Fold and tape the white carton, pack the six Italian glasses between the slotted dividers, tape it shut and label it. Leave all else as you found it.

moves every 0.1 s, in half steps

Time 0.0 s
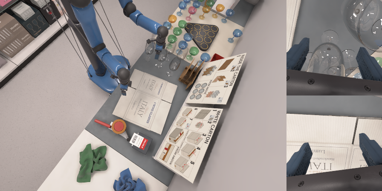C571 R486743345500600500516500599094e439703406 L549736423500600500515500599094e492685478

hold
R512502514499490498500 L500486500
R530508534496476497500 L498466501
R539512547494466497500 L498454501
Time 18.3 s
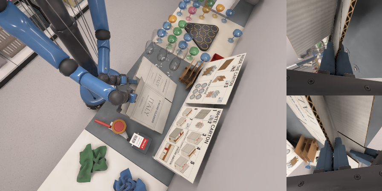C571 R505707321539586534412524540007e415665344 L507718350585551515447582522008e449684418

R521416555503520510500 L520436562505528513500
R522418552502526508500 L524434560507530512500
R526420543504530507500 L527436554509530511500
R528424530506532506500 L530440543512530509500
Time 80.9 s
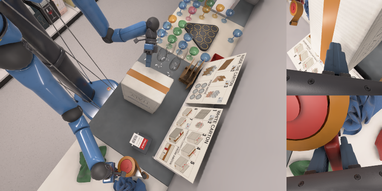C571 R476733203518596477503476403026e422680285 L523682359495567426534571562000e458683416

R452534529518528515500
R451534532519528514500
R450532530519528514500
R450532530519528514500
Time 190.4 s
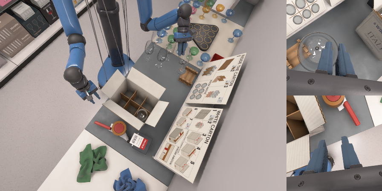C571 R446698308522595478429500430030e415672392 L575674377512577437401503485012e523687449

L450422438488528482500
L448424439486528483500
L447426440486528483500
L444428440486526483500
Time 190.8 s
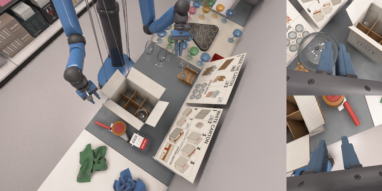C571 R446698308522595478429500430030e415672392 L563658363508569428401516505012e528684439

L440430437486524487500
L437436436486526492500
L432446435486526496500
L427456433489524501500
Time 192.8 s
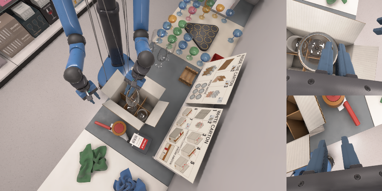C571 R446698308522595478429500430030e415672392 L493678310464583458415489552012e511670404

L494536485508500493500
hold
hold
L502498504
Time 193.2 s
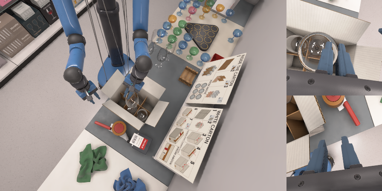C571 R446698308522595478429500430030e415672392 L492681308465585460415490551012e510669403

hold
hold
L501500502
hold
hold
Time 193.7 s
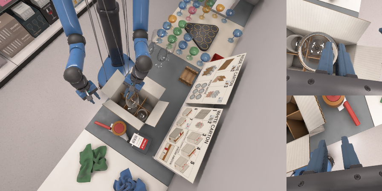C571 R446698308522595478429500430030e415672392 L493681309465585460415490551012e510669403

hold
L495516496506500503500
L491536491512500505500
L494552494508500502500
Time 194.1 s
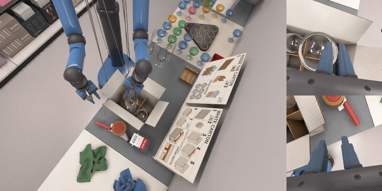C571 R446698308522595478429500430030e415672392 L491687307463586464415485551012e511668402

L499562498
L501574502500500500500
L499580503
L499584503
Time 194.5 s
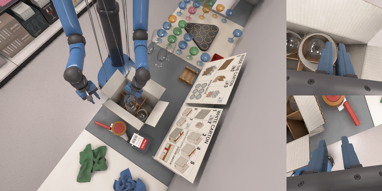C571 R446698308522595478429500430030e415672392 L491704307463586465415484551012e510671405

L501584502
L501582502
L501578502
L501562502
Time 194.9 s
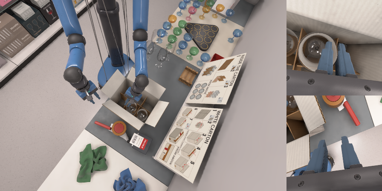C571 R446698308522595478429500430030e415672392 L491722307463586465415484551012e510672408

L501544502
L499522503
L499504503
hold
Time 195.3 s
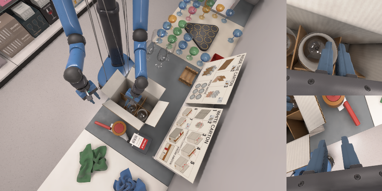C571 R446698308522595478429500430030e415672392 L491727307463586465415485551012e510673408

hold
L500500500500500500510
L500500500500500500509
hold
hold
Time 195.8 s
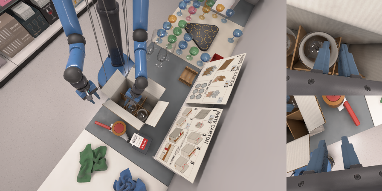C571 R446698308522595478429500430030e415672392 L491727307463586465415485551021e510672408

hold
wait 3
L500460500
L501422502500500500506
L505404509
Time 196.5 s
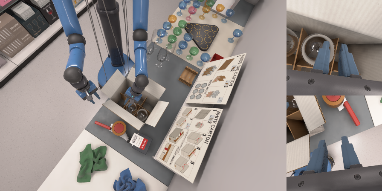C571 R446698308522595478429500430030e415672392 L491718307463586465415485551021e510673408

L509406516502502499509
L518422520498512492500
L526444518496522484500
L528464517496526480500
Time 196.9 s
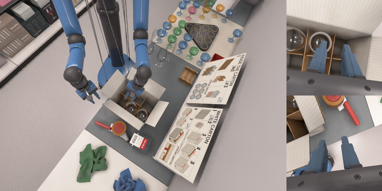C571 R446698308522595478429500430030e415672392 L495701311466588466419491558030e511672408

L527478512493528479500
L527486512493528479500
L530486513493528479500
L530482513493530479500
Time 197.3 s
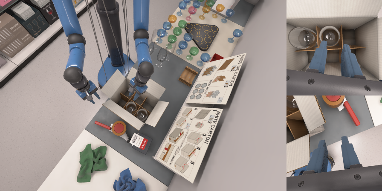C571 R446698308522595478429500430030e415672392 L501698314473590467431505572030e512672408

L528482514493530479500
L527484512493528479500
L529486511493528479500
L530484513493530479500
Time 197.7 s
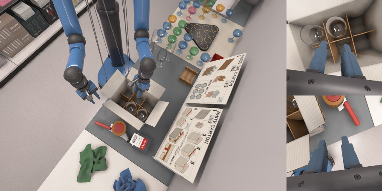C571 R446698308522595478429500430030e415672392 L508694317481593467453521586030e513673408

L528484514494530481500
L529486516494530481500
L529486516494530481500
L528486517494528481500
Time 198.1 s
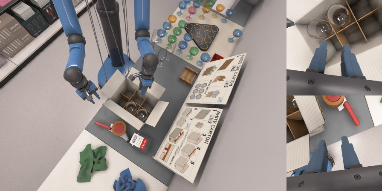C571 R446698308522595478429500430030e415672392 L515690320488593466479531593030e514674410

L528486517494528481500
L528488517496530480500
L528490519496530480500
L527490520496530480500
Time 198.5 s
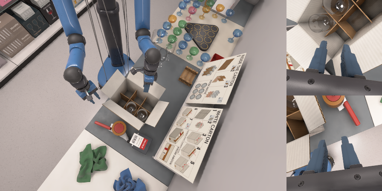C571 R446698308522595478429500430030e415672392 L521688324494593464505536593030e515675412

L527492520496530480500
L526494522497530479500
L526494522497528479500
L526496522497528479500
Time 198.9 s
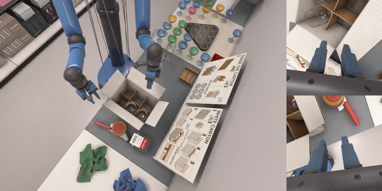C571 R446698308522595478429500430030e415672392 L527686328501592462532536588030e516677416

L525498525500530479500
L523498526500530479500
L523500526500530479500
L524500528502530478500
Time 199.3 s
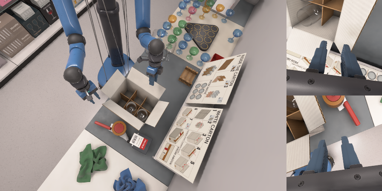C571 R446698308522595478429500430030e415672392 L532686334507592461557529577030e516680420

L522500527502526478500
L511502517502516487500
hold
hold
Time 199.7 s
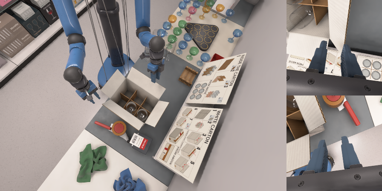C571 R446698308522595478429500430030e415672392 L535686338510591461569522569030e516681423

hold
hold
L509502513501512490500
L520504528504524482500
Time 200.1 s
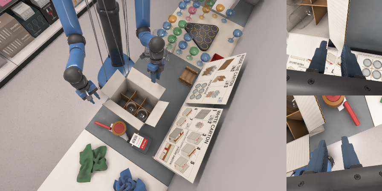C571 R446698308522595478429500430030e415672392 L536687339512591461572519567030e516681424

L521506534505528479500
L521506534506530478500
L519508535509530479500
L518510533509528479500
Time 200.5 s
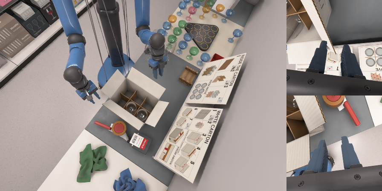C571 R446698308522595478429500430030e415672392 L540688346518591462587503549030e516684430

L517512534509528479500
L518514536512528480500
L517514539513528482500
L516514541514528481500
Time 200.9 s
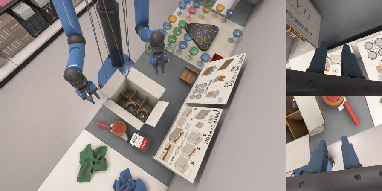C571 R446698308522595478429500430030e415672392 L544691354524591465595486528030e514686437

L516516541514528481500
L515516540515526482500
L513518541518526483500
L512518543518526483500
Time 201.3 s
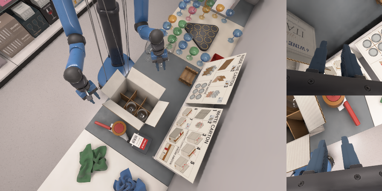C571 R446698308522595478429500430030e415672392 L547695363529591471596471505030e513687444

L511518544518526483500
L512518546519526485500
L510518547522526486500
L510520547522526486500
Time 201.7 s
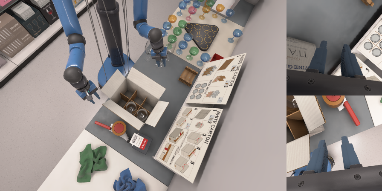C571 R446698308522595478429500430030e415672392 L550699373535591478590461481030e511688451

L508520548523526487500
L508520548524524489500
L508518548524524489500
L506518549524524489500
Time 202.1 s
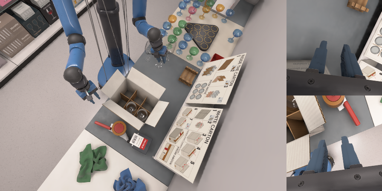C571 R446698308522595478429500430030e415672392 L552704384539591487580459456030e509689459

L506520552526524490500
L506518552527524492500
L504516553526524493500
L504516553527524494500
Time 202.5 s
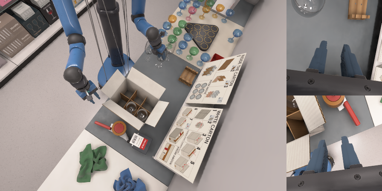C571 R446698308522595478429500430030e415672392 L553708396544590497567465435030e506688467

L504516553528522493500
L502516554528522493500
L502516554529522495500
L504514548528520496500
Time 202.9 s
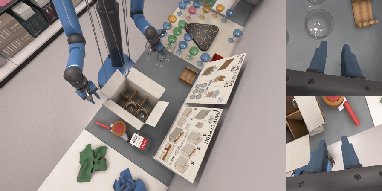C571 R446698308522595478429500430030e415672392 L553711407548587508553479418030e504687475

L502508529517512498500
L500502509
hold
L500500500
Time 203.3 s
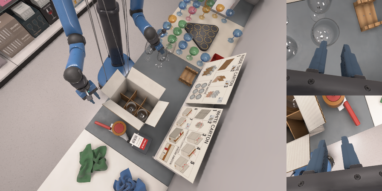C571 R446698308522595478429500430030e415672392 L554713411549586512548485414030e504687477

L505502502
L536510508
L564520513
L556536510
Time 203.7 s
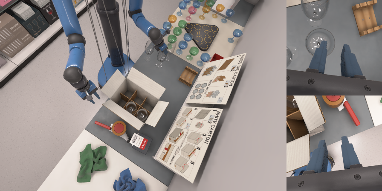C571 R446698308522595478429500430030e415672392 L563716413549586512548485414030e502687476

L533548507
L514554504
L503550501
L498530501
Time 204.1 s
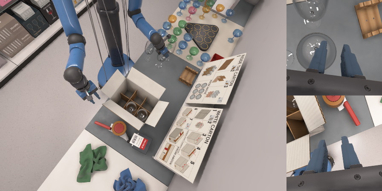C571 R446698308522595478429500430030e415672392 L566727413549586512548485414030e500687476

hold
hold
L500498500500500500470
L500500500
hold
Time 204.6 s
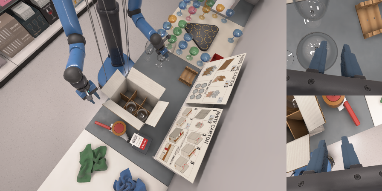C571 R446698308522595478429500430030e415672392 L566727413549586512548485414025e500687477

hold
hold
hold
hold
hold
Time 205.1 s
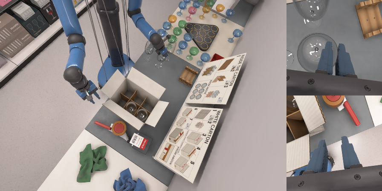C571 R446698308522595478429500430030e415672392 L565727413549586512548485414012e500687477

L500460500
L500424496497502499500
L500412475495508498500
L499414453492512498500
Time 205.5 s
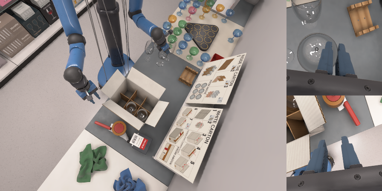C571 R446698308522595478429500430030e415672392 L565712410550586508544482412012e501687474

L496418431488518495500
L495426416484522493500
L494426414484524493500
L492422420484524491500
